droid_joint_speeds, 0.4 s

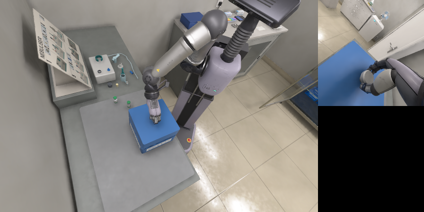R joints 160 -7 -36 129 -103 52 56, 399 -239 190, 1 0 -100, 83 56 1, 31, tips 13 17 104, 20 60 105, 5 60 105, -9 36 47. Torso joints 825. Base. Camera 738 -199 806, -55 -5 -83, -31 94 15

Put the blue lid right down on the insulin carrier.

[-0.10, 0.09, 0.05, 0.01, 0.13, -0.07, -0.17, 0.80, 0.000, 0.000, 0.000, 0.000, 0.000, 0.000, 0.000, 0.000, 0.000, 0.000, 0.000, 0.000, 0.000, 0.000, 0.000, 0.000]
